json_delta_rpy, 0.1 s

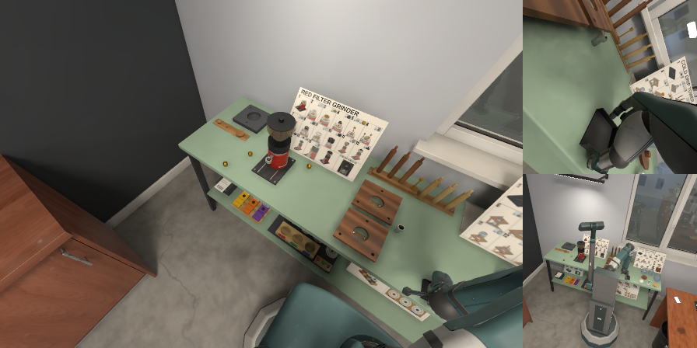R 434 -198 21, -1 -36 -93, 100 -2 0, 50, tips 15 3 124, 15 91 125, 6 44 71. Base. Head 37 54. Camera -2 216 861, 47 35 -81, 60 -80 0

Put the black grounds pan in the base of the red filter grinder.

{"arm": {"position": {"x": 0.8, "y": 0.1, "z": -0.6}, "rotation": {"roll": -2.1, "pitch": 0.1, "yaw": 1.7}, "middle": {"middle_x": 0.0, "middle_y": -0.1, "middle_z": 1.1}}}
